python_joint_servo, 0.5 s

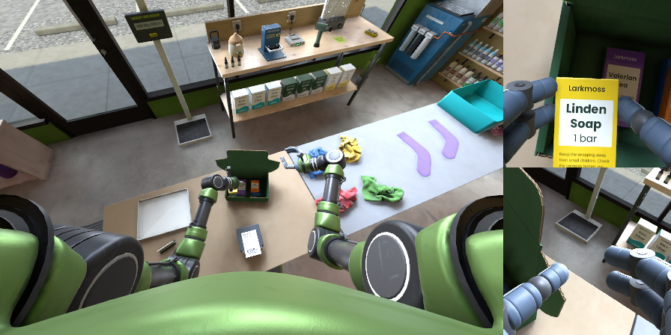R joints 18 6 92 59 -106 -3, 583 -172 1084, 68 62 -39, 73 -58 35, 29, tips 0 -24 145, 12 22 146, -12 23 146. L joints -9 -7 94 39 -62 82, 500 108 918, 39 4 -92, 6 -100 -2, 44, tips 0 31 145, 12 -31 147, -12 -31 146. Torso joints 817. Base. Head 0 60. Camera 100 -1 1805, 50 0 -87, 0 -100 0
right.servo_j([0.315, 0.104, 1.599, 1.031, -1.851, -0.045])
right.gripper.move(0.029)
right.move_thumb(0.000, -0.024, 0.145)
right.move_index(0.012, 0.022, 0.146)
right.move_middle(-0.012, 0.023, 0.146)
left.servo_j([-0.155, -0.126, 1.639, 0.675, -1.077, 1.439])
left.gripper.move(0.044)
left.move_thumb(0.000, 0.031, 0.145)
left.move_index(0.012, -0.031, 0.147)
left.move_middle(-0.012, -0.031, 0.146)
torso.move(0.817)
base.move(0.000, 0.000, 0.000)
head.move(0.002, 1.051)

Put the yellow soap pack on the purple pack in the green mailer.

right.servo_j([0.315, 0.102, 1.600, 1.031, -1.852, -0.046])
left.servo_j([-0.225, 0.032, 1.302, 0.770, -0.941, 1.278])
left.gripper.move(0.029)
left.move_thumb(0.000, 0.022, 0.143)
left.move_index(0.012, -0.023, 0.145)
left.move_middle(-0.012, -0.025, 0.146)
